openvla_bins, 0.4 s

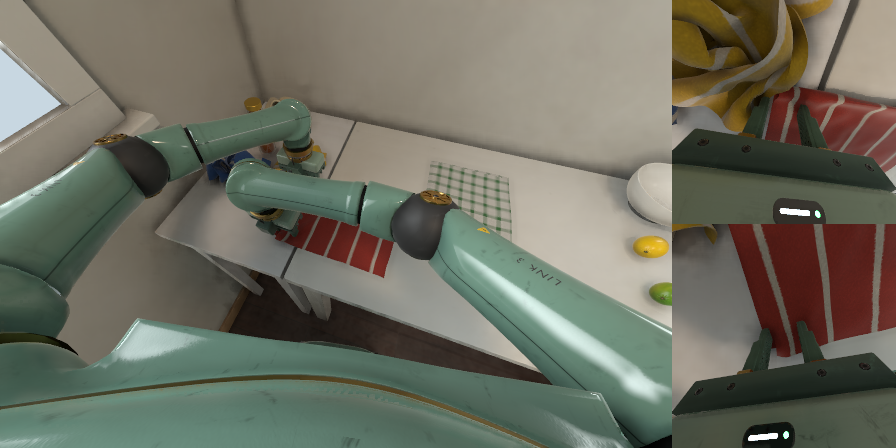R -128 13 579, 8 39 92, 92 32 -22, 36. L -85 -106 647, 3 54 84, 93 30 -22, 40. Base. Head 8 60. Camera 523, 0 -50 -87

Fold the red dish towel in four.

128 128 128 128 128 128 85 132 128 120 130 124 130 75 128 128 128 128 128
